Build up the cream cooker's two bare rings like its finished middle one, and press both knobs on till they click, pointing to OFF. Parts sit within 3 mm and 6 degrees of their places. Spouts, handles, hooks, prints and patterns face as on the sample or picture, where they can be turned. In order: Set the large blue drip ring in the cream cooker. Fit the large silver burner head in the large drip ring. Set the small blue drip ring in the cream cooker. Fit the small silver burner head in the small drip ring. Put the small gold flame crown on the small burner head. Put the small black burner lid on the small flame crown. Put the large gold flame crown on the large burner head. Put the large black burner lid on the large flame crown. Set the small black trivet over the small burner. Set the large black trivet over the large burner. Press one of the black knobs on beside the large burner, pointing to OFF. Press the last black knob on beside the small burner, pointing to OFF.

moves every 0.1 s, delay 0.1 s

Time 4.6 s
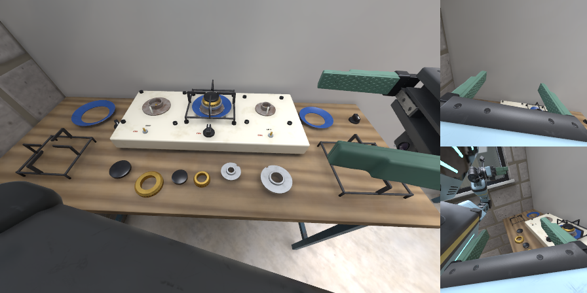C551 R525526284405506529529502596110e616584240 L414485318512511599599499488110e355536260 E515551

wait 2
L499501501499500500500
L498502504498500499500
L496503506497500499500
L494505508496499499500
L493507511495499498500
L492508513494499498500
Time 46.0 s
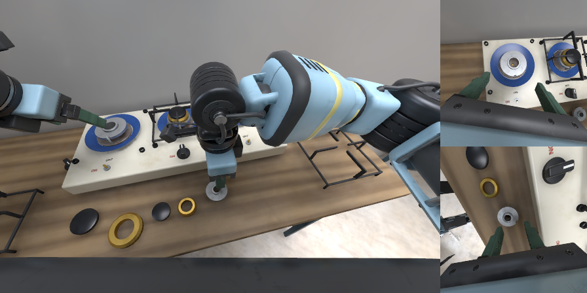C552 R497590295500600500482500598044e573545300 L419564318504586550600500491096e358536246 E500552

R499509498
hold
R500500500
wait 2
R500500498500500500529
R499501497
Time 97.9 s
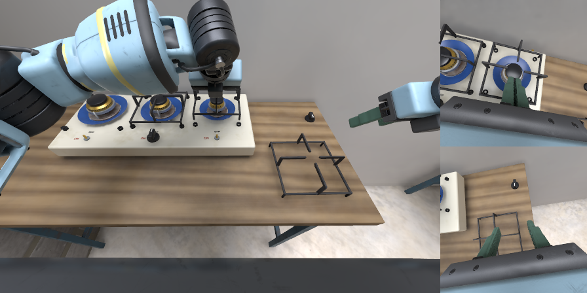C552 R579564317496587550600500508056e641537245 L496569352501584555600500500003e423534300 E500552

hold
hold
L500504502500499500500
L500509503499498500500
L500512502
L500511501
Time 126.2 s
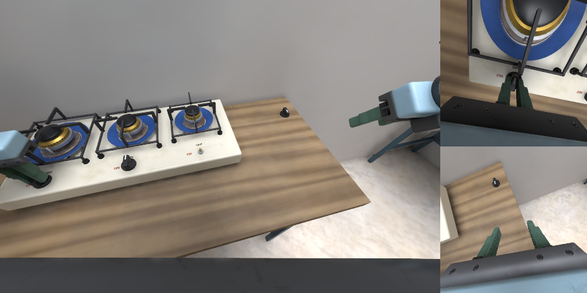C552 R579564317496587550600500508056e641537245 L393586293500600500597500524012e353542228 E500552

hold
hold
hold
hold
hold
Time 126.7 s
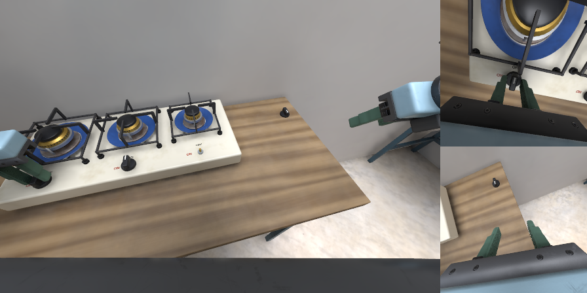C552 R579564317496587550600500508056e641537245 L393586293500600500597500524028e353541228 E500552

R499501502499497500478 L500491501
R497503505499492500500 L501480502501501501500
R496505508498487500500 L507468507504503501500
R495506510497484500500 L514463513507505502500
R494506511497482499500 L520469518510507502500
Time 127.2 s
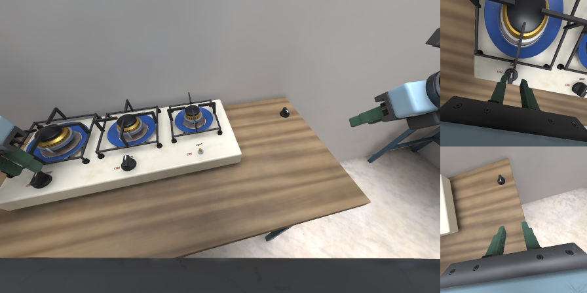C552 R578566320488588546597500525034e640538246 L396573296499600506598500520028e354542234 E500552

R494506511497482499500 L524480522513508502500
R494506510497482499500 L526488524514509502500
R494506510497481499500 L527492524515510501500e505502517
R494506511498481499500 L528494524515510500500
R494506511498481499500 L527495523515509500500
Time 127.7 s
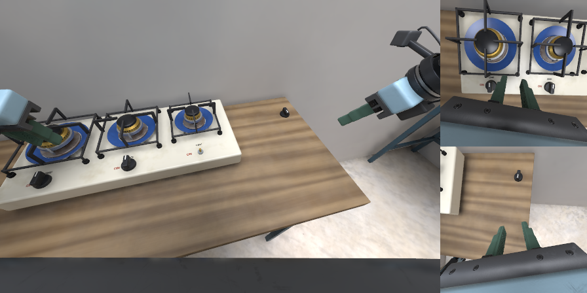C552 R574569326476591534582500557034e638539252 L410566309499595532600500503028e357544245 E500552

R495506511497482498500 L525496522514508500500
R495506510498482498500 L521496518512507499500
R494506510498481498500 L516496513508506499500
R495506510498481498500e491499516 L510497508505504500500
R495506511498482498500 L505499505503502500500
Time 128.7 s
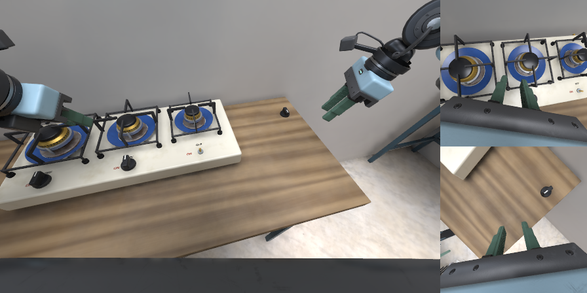C552 R570575337470595509529500596034e628540268 L420564318504587550600500490028e360547251 E500552

R496506510500482497500
R496506511500482497500
R496506511500481497500
R497507511500481497500
R497507512500482497500
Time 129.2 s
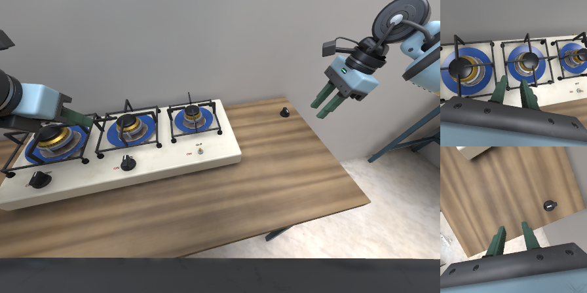C552 R568578342475597499495500600034e620541277 L420564318504587550600500490028e360547251 E500552

R497506512501482497500
R497506511501482497500
R497506511501482497500
R496506512502482497500e485496510
R496506512502482498500
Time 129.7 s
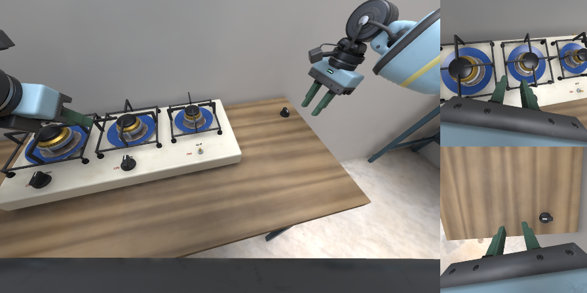C552 R566583349483598492458500591034e609540286 L420564318504587550600500490028e360547251 E500552

R497506512502482498500
R497506512502482497500
R497506512502481497500
R496506512502481498500
R497506513503482498500
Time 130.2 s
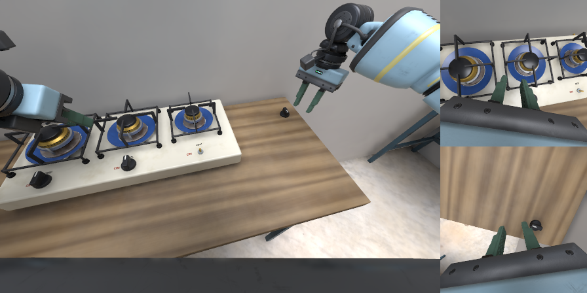C552 R564586356491599490429500571034e600540292 L420564318504587550600500490028e360547251 E500552

R497506513503482498500
R497506512503482498500
R496506513503482499500
R496506513504482499500
R496507513504482499500
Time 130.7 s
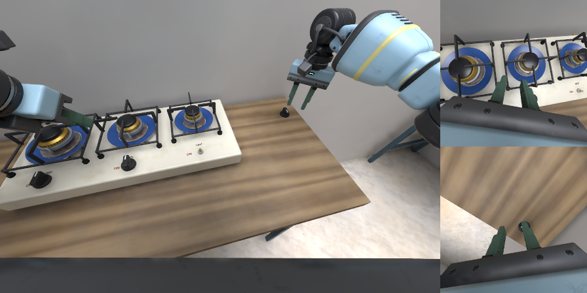C552 R562589363497600494410500543034e592540295 L420564318504587550600500490028e360547251 E500552

R496507513503482499500
R496506513503482499500
R497506512503483500500
R497507510503486500500
R498508507503490500500
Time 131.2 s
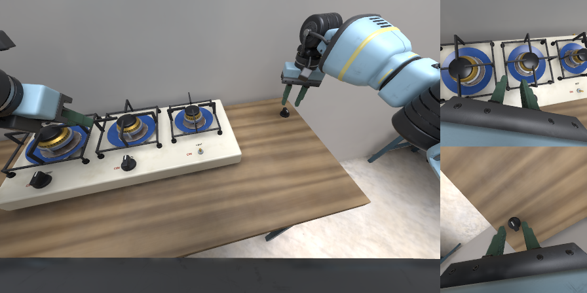C552 R561592369499600498401500514034e586540297 L420564318504587550600500490028e360547251 E500552

R498508505502493500500
R500505503
R500501501500499500500
R500500500
hold
hold
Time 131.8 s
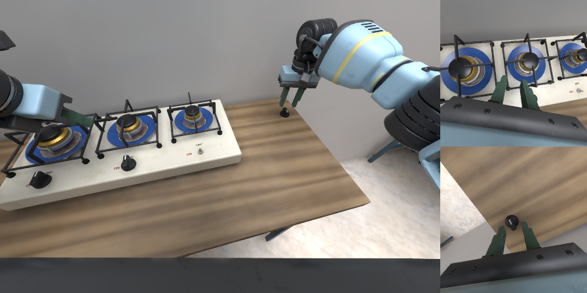C552 R560595371500600500400500505034e584542298 L420564318504587550600500490028e360547251 E500552

R501497500500497500500
R502495501500495500500
R503496502500493500500
R502501502500491500500
R502508501500492500500
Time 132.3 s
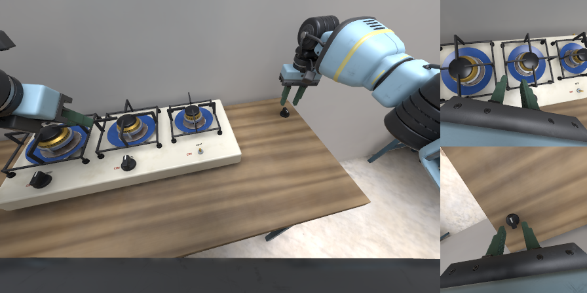C552 R561594372500600500400500495034e583541298 L420564318504587550600500490028e360547251 E500552

R502514501500495500500
R501516501
R500517500500499500500
R500515500
R501511500
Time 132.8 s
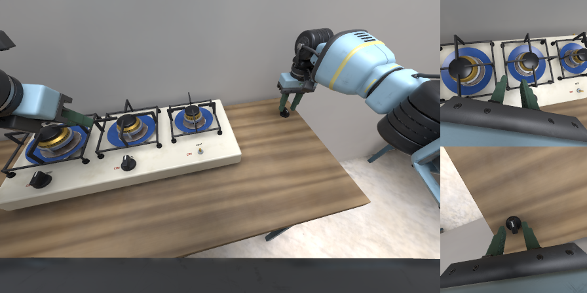C552 R562602372500600500401500490034e583545298 L420564318504587550600500490028e360547251 E500552

R500506500
hold
hold
hold
R500500500500500500466
hold
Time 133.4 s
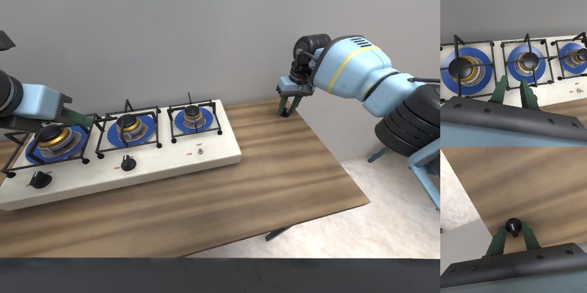C552 R562603372500600500401500490032e583546298 L420564318504587550600500490028e360547251 E500552

hold
hold
hold
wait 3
R499491500500501500500
R498482498500503500500
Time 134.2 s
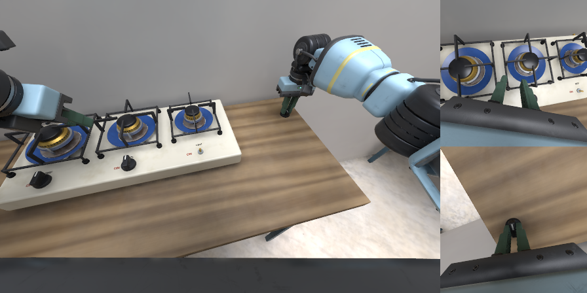C552 R562603372500600500401500490012e583545298 L420564318504587550600500490028e359547251 E500552

R495482495500507500500
R491488493500511500500
R488492491500515500500
R487494489500518500500
R486496488499519499500
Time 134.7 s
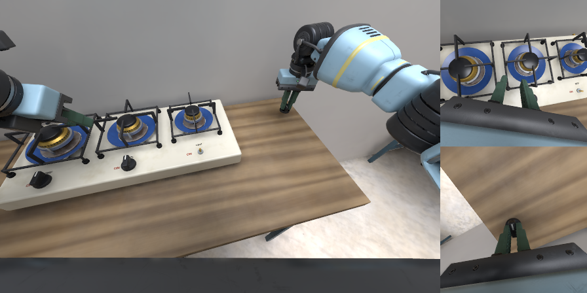C552 R558596369500600500400500506012e586543297 L420564318504587550600500490028e360547251 E500552

R486496488499519499500
R485496488500519500500
R486495489500519500500
R486496489499519500500
R486496488499519500500
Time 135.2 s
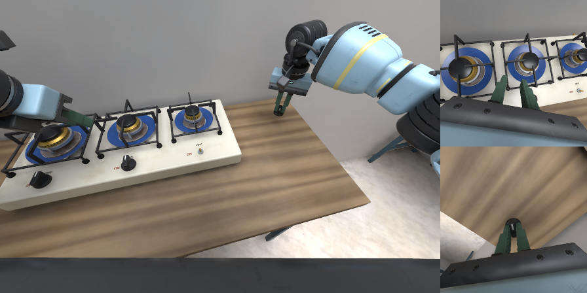C552 R549593362500600500410500544012e589542296 L420564318504587550600500490028e359547251 E500552

R486496488500519500500
R486495488500519500500
R486495489500519499500
R486496489500519499500
R485496489499519500500
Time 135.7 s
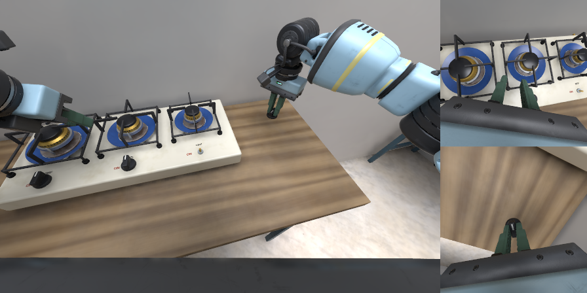C552 R541591356500600500432500573012e590542296 L420564318504587550600500490028e359547251 E500552

R486495488499519500500
R486495488500519500500
R486496488500519500500
R486496489500519500500
R485496489500519499500
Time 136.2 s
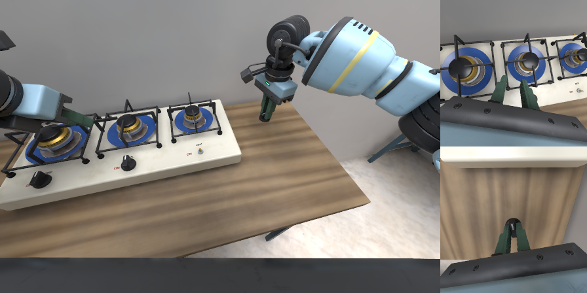C552 R534589350500600500458500591012e589542296 L420564318504587550600500490028e360547251 E500552

R485495488500518499500
R485496488500518500500
R486496488500519500500
R486496489499519500500e496495501
R486495489500519500500
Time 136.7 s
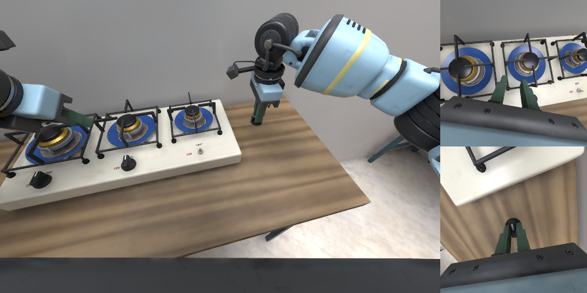C552 R525587343500600500496500600012e586540297 L420564318504587550600500490028e359547251 E500552

R486496488500519499500
R485496488500519499500
R485495489500519500500
R486496489500519500500
R486497488500519500500
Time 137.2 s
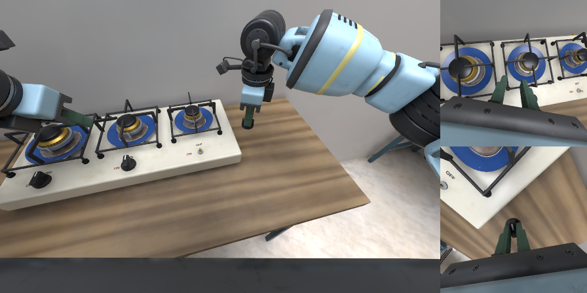C552 R518584337500600500528500596012e584539298 L420564318504587550600500490028e360547251 E500552

R486497488500519500500
R486496489500519500500
R486497489500519499500
R485498488500519499500
R485498488500519500500
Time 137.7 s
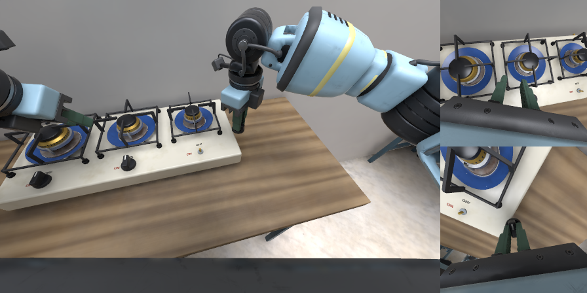C552 R511582331500600500560500580012e580538299 L420564318504587550600500490028e360547251 E500552

R486497489500518500500
R486497489500518500500
R485497488500519500500
R485497488500519500500
R486497488500519500500
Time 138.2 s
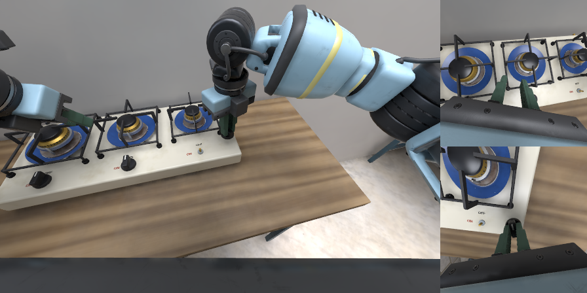C552 R502581324500600500586500551012e574537300 L420564318504587550600500490028e360547251 E500552

R487498490500517500500
R489500491500515500500
R492502494500511499500
R495503496500507500500
R497502498500504500500
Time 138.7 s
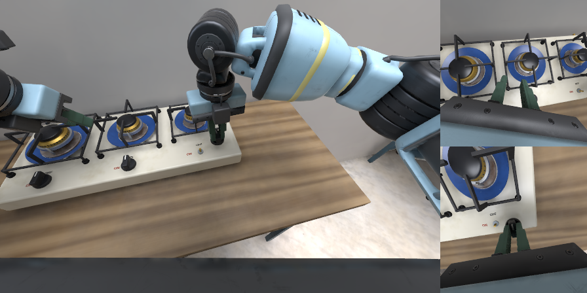C552 R496581319500600500596500527012e570537300 L420564318504587550600500490028e360547251 E500552

hold
hold
hold
hold
R494502498
R487503497
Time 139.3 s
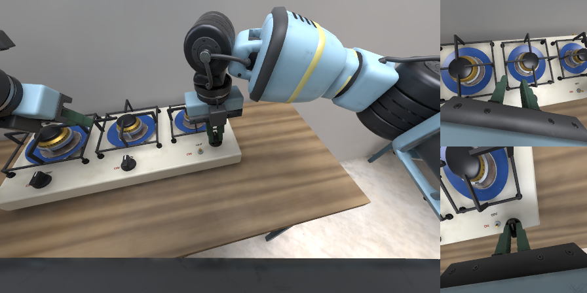C552 R495581318500600500597500523012e569537300 L420564318504587550600500490028e359547251 E500552

R481504495500499500500
R479504494
R483503495
R489503497
R494504499
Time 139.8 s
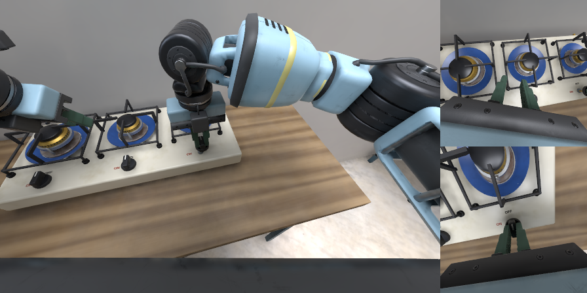C552 R486583316500600500597500524012e561538301 L420564318504587550600500490028e360547251 E500552

R498506500
R500508500
R500508500
R500508500
R500507500
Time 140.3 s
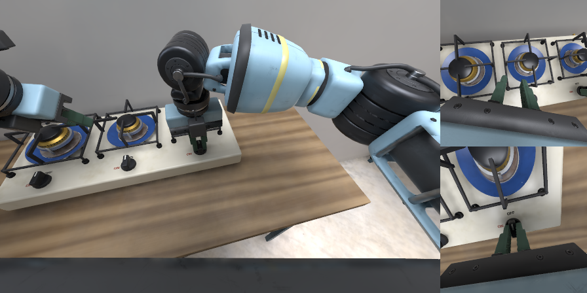C552 R485587316500600500597500524012e560540301 L420564318504587550600500490028e360547251 E500552

hold
hold
R500505501 L500500500
R500507501
R500510501
R500513501
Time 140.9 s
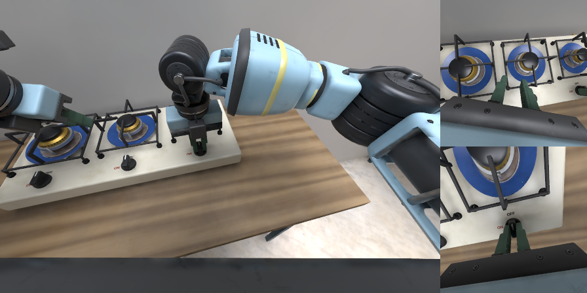C552 R485588316500600500597500524012e560540301 L420564318504587550600500490028e359547251 E500552

R500515501
R500517501
hold
hold
hold
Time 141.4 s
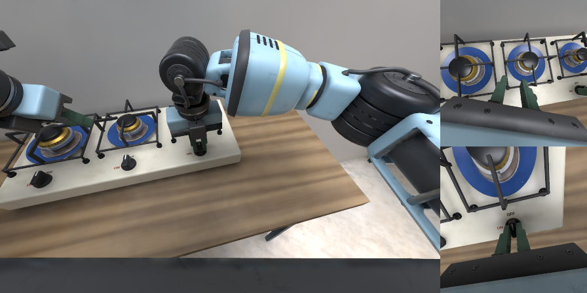C552 R485588316499600501597500524012e560541301 L420564318504587550600500490028e359547252 E500552

R500511501
R500506501
R500502501
R500499501
hold
R500498501
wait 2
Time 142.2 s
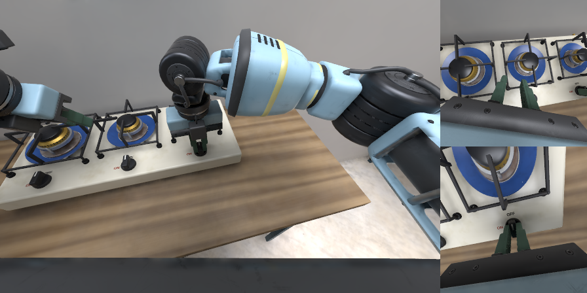C552 R485588316500600501597500524012e560540301 L420563318504587550600500490028e360547251 E500552

R500498501499500500516
hold
hold
hold
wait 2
R500491499
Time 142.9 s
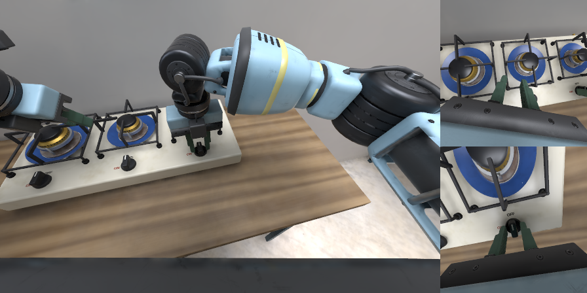C552 R485587316500600500597500524028e560540301 L420564318504587550600500490028e360547251 E500552

R501482499
R507474500
R515470500e514476498
R528471499e526474497
R538474499e537479495
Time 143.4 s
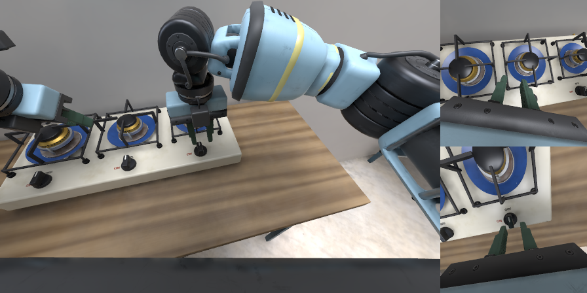C552 R490576316500600500597500524028e567531300 L420564318505587550600500490028e360547251 E500552

R544477499e541481493
R543474499e539477489
R539478498e534483489
R533482498e528490490
R524486499500499500500e520489491
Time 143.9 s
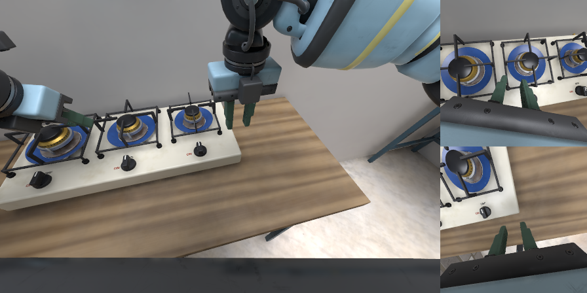C552 R512563315500600500597500524028e586522295 L420564318504587550600500490028e359547251 E500552

R515492500e513487492
R507496500e506490495
Re502496498
hold
hold
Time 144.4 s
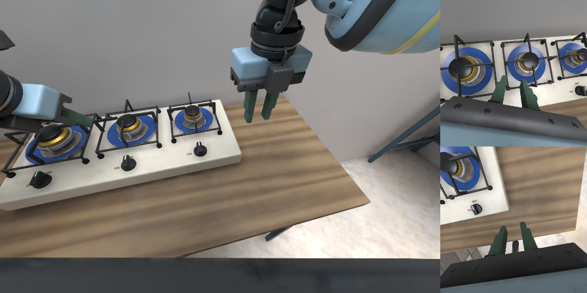C552 R518560315500600500597500525028e590518292 L420564318504587550600500490028e360547251 E500552

hold
hold
hold
hold
hold
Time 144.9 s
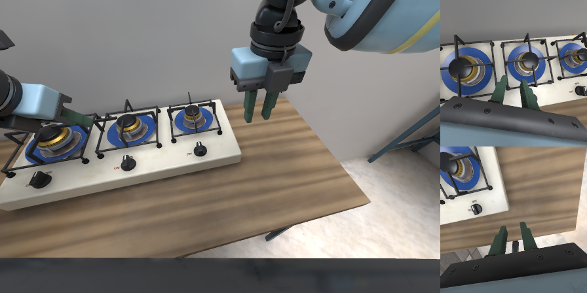C552 R518560315500600500597500525028e590518292 L420564318504587550600500490028e360547251 E500552

hold
hold
hold
hold
hold
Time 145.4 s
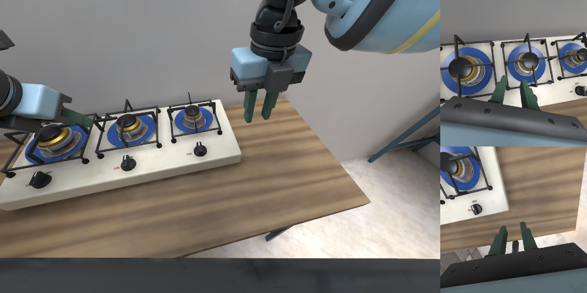C552 R518560315500600500597500525028e590518292 L420564318504587550600500490028e360547251 E500552

done
